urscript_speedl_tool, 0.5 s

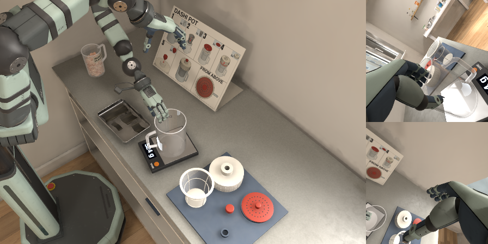R -52 591 736, 0 100 0, 94 0 34, 81, tips 13 -10 103, 18 89 104, 3 90 105, -11 90 102. L -93 959 787, 24 95 -20, -56 31 77, 39, tips 13 -13 104, 18 -66 105, 3 -65 105, -11 -66 102. Base. Camera 1130, 0 78 62, 100 0 0

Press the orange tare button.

speedl(in_tool([0.000, 0.000, 0.000, 0.00, 0.00, 0.00]), a=5) # right
rq_move(0) # right
set_thumb([0.000, 0.000, 0.000]) # right
set_index([0.000, 0.000, 0.000]) # right
set_middle([0.000, 0.000, 0.000]) # right
set_ring([0.000, 0.000, 0.000]) # right
speedl(in_tool([-0.009, -0.042, -0.134, 0.00, 0.00, 0.00]), a=5) # left
rq_move(129) # left
set_thumb([0.000, 0.000, 0.000]) # left
set_index([0.000, 0.000, 0.000]) # left
set_middle([0.000, 0.000, 0.000]) # left
set_ring([0.000, 0.000, 0.000]) # left
set_base([0.000, 0.000, 0.000])
